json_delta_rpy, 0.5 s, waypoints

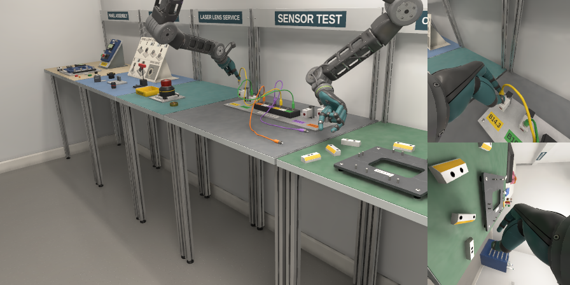R 0 -248 97, -79 17 -59, -22 -98 0, 15, tips 15 26 124, 15 68 125, 7 43 74, -10 40 66. L 551 304 141, 25 -46 -85, -87 -49 0, 1, tips 15 -34 124, 16 -56 126, 6 -45 62, -10 -43 56. Base. Camera -1339 -510 539, 84 43 -34, 44 -90 -6

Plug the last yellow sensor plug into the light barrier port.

{"right": {"position": {"x": -0.1, "y": 0.0, "z": 0.0}, "thumb": {"thumb_x": 0.0, "thumb_y": 0.2, "thumb_z": 0.0}, "index": {"index_x": -0.1, "index_y": -0.3, "index_z": 0.0}, "middle": {"middle_x": 0.0, "middle_y": 0.1, "middle_z": 0.2}, "ring": {"ring_x": 0.0, "ring_y": 0.0, "ring_z": 0.1}}, "left": {"position": {"x": 4.7, "y": -4.3, "z": -19.5}, "rotation": {"roll": -4.3, "pitch": -2.7, "yaw": 2.6}, "grip": 0.00, "thumb": {"thumb_x": 1.9, "thumb_y": -10.6, "thumb_z": -3.0}, "index": {"index_x": 1.0, "index_y": 11.0, "index_z": -4.0}, "middle": {"middle_x": 0.0, "middle_y": 0.0, "middle_z": -0.1}, "ring": {"ring_x": 0.0, "ring_y": 0.3, "ring_z": 0.5}}, "base": {"forward": 0.0, "left": -0.1, "turn_left": 0.0}}
